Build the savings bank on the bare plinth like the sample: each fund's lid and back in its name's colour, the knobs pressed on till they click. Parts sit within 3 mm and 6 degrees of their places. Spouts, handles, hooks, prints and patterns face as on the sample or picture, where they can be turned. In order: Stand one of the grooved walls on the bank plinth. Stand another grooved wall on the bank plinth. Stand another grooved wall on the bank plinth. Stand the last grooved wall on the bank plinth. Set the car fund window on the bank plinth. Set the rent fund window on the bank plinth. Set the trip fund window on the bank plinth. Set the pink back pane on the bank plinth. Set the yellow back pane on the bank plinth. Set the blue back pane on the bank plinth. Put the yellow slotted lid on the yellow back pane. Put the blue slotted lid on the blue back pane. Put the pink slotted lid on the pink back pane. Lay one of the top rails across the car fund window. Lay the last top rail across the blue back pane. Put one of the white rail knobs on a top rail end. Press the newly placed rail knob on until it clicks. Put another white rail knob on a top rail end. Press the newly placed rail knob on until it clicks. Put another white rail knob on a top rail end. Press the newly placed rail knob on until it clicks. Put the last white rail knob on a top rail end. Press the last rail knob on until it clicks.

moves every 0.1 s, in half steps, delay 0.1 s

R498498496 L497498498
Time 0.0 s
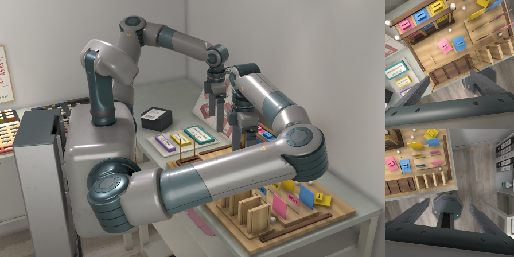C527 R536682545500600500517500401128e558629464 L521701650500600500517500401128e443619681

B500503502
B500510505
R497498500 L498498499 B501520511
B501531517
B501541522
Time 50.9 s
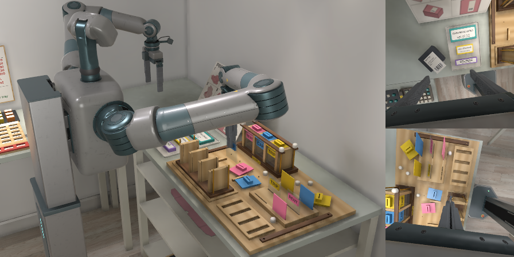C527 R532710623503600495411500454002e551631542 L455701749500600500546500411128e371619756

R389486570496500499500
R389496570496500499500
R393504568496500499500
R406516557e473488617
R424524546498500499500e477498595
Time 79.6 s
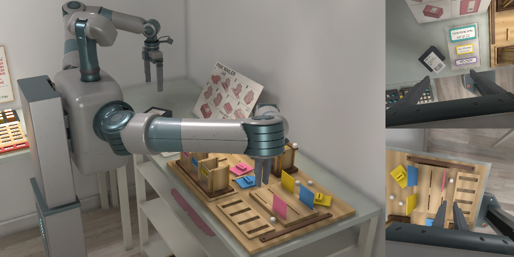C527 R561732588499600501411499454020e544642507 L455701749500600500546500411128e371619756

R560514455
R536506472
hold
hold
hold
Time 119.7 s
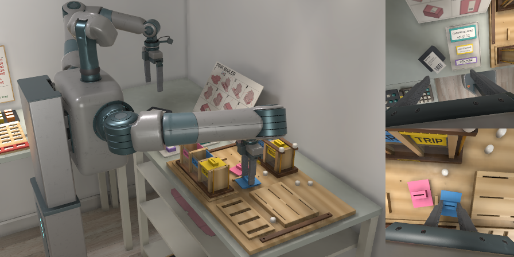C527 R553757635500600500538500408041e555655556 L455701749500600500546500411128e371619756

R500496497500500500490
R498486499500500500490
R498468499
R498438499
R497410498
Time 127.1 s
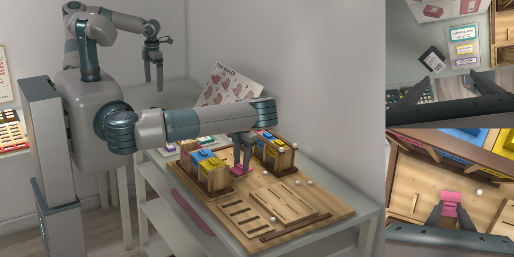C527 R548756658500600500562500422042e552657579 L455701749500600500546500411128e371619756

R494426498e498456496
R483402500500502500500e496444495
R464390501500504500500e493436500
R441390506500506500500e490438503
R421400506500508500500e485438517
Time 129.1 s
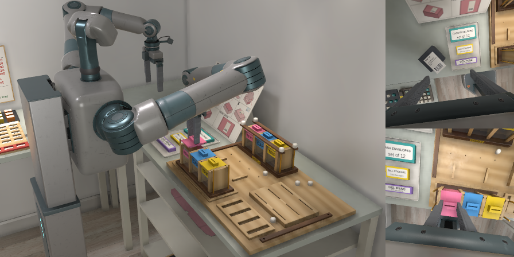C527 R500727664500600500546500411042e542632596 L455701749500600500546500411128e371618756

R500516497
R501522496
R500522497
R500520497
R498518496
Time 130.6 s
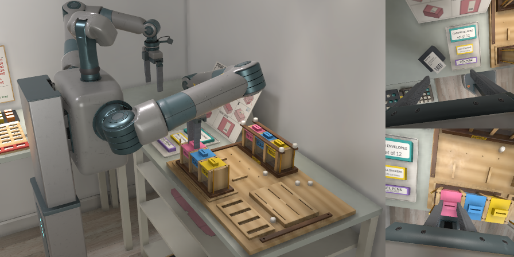C527 R500732664500600500546500411042e543636597 L455701749500600500546500411128e371618756

R500500497
hold
hold
R500500497500500500511
hold
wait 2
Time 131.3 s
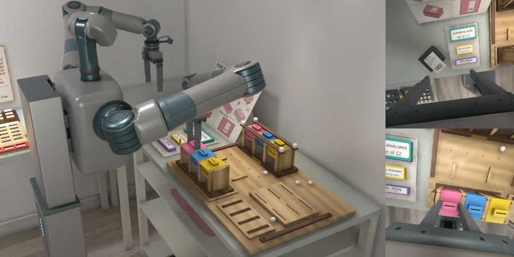C527 R500733664500600500546500411053e543636597 L455701749500600500546500411128e371618756

R498492499
R500482497
R501466498
R503450500e492466494
R509448512e490468500
R520458527e489484512
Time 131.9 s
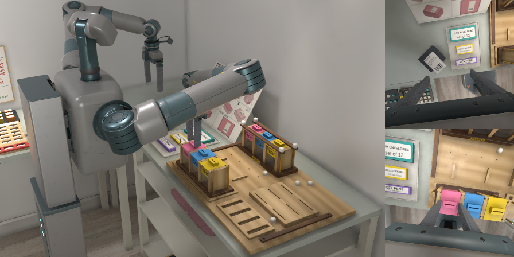C527 R500728664500600500546500411053e543633596 L455701749500600500546500411128e371619756

R536486549e492512524
R552514571e491534538
R564538585500500500478e489548549
R568552590
R568562590
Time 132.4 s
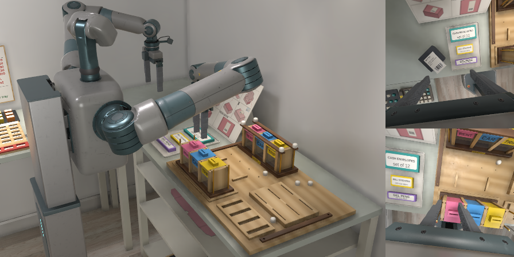C527 R508726676500600500546500411041e541634601 L455701749500600500546500411128e371619756

R566570589
R565574588
R564578585
R559578578
R552576568
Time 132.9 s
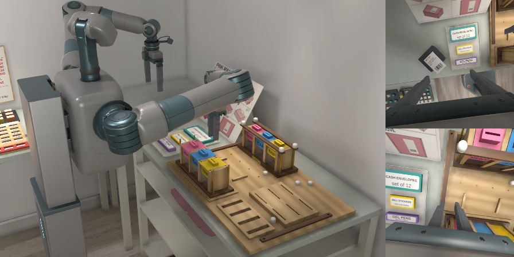C527 R522741695499600499546500411031e536650614 L455701749500600500546500411128e371619756

R539564551
R526550532
R514530515
R506516505
hold
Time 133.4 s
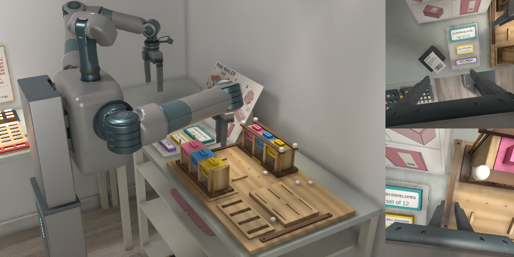C527 R531754706500600499546500411031e529663623 L455701749500600500546500411128e371619756

R498500499
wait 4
R500496497
hold
hold
R500506497
R500516497
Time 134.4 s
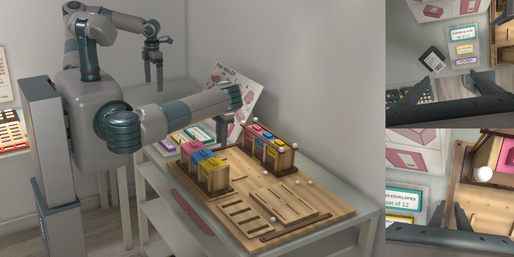C527 R531755706500600500547500411031e529663624 L455701749500600500546500411128e371619756

R498524496
R500524497
R500516497
hold
hold
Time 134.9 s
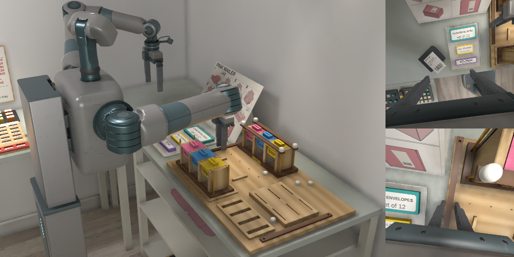C527 R531759706500600500546500411031e528666624 L455701749500600500546500411128e371619756

R498498496500500500470
hold
hold
R500498497
R500496497
R500486497
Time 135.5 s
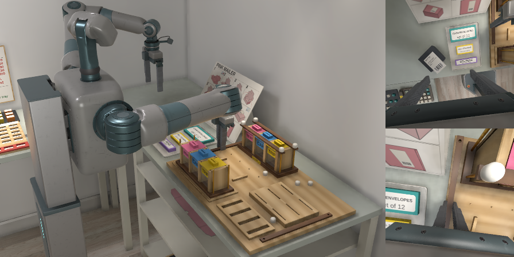C527 R531759706500600500546500411017e528666624 L455701749500600500546500411128e371619756

R500472497
R500444497
R500416497
R500388497
R498372496
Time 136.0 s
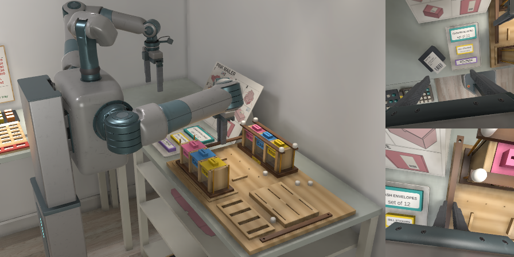C527 R531750706500600500546500411017e529662623 L455701749500600500546500411128e371619756

R498364496500502500500e498420493
R496366492500504500500e496420492
R490378480500514500500e500422483
R481396469500524500500
R473420455499534502500
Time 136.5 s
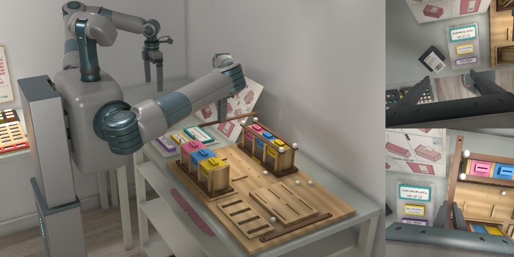C527 R530723704501600500542500409017e530644620 L454701749500600500546500411128e371619756

R469440447499540502500
R466460442500544503500
R464472441500546500500
R464480441500546500500
R464486441499546502500
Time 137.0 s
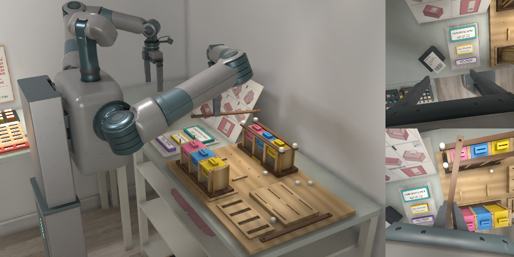C527 R524712694501600501513500401017e534632611 L455701749500600500546500411128e371619755

R464490441499546502500
R464496441499546502500e509468464
R467498441500546500500
R466500442500546500500
R464502441499546502500
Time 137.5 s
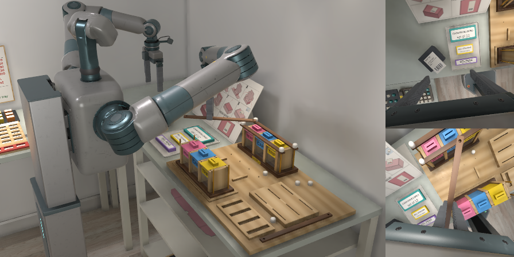C527 R516711682501600500479500402017e536624602 L455701749500600500546500411128e371619756

R464504441499546502500
R464508441499546502500
R466510442500546500500
R464514441500546500500
R464514441500546500500e499476477
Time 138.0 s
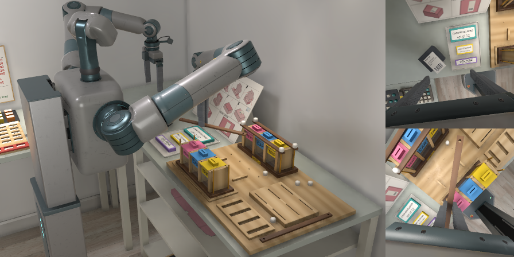C527 R509713670500600500448500415017e537619595 L455701749500600500546500411128e371619756

R464516441499546502500e498476479
R464520441499546502500
R466524442500546500500
R466530442500544500500
R469534447500540500500
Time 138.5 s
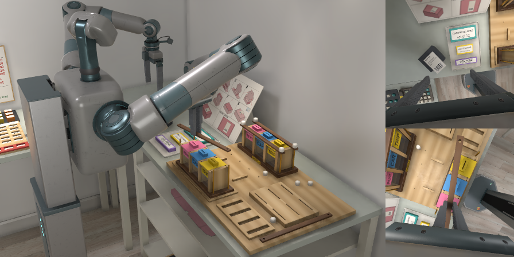C527 R501717658500600500422500437017e537613590 L455701749500600500546500411128e371619756

R473536455500534500500
R483536470500522500500
R490532483500512500500
R495520494
R498510496
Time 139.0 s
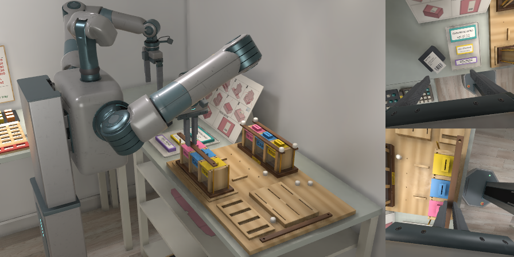C527 R497725652500600500412500453017e537613590 L455701749500600500546500411128e371619756

hold
hold
hold
R500504497
R501512498e500506507
R500516497
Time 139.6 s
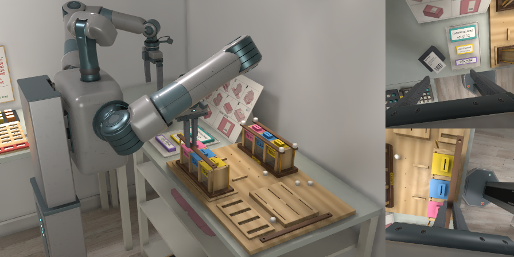C527 R497726651500600500411500453017e537614591 L455701749500600500546500411128e371619756

R498516499
R498516499
R498518499
R500520497
R500518497
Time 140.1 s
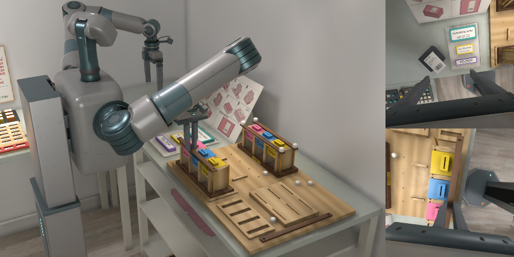C527 R497730652500600500412500453017e537616593 L455701749500600500546500411128e371619756

R500512497
hold
hold
R498500496500500500510
R498500496500500500509
